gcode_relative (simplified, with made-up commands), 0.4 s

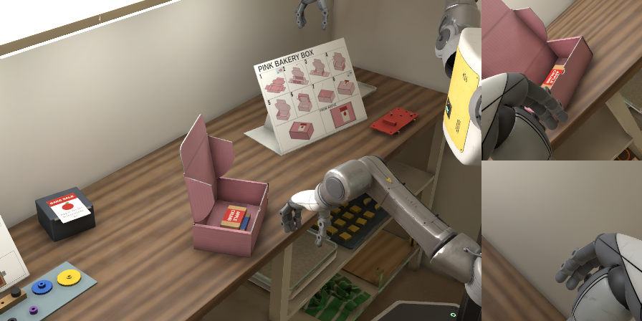R 477 -652 303, -2 2 -100, 91 -40 -3, 63, tips 12 11 134, 25 91 136, 7 91 135, -11 91 132. L 514 323 132, 0 0 -100, -69 73 0, 64, tips 12 -11 133, 25 -91 135, 6 -91 136, -11 -91 131. Base. Camera 622 1549 1063, 4 -86 -52, -100 -5 2

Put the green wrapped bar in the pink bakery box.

T1 G91 G1 X-16.2 Y-88.6 Z-64.5 A0.0 B-0.6 C-7.4 S63.5
T2 G91 G1 X0.2 Y-0.4 Z0.0 A0.0 B0.0 C0.0 S63.6
